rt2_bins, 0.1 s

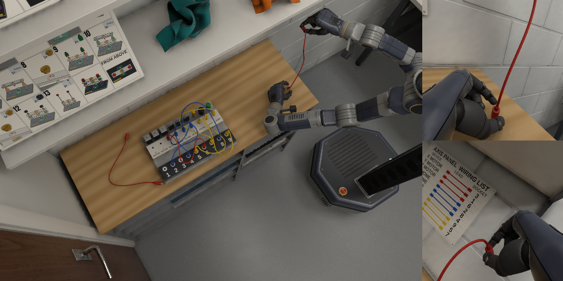R 528 305 363, 57 30 -77, 67 37 64, 1, tips 15 36 124, 16 59 125, 7 45 63, -10 43 56, -22 42 51. L 458 343 33, 11 -83 -55, -93 10 -34, 11, tips 15 -28 125, 16 -65 126, 6 -43 74, -10 -40 66, -22 -40 59. Base. Camera 17 1034 1444, 27 -17 -95, -52 -86 1

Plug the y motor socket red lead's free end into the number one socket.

0 128 128 128 128 128 128 255 128 128 128 128 128 128 128 128 128 128 128 128 128 128 128 128 128 128 128 128 128 228 128 125 128 128 130 128 128 128 128 128 128 128 128 128 128 128 128 128
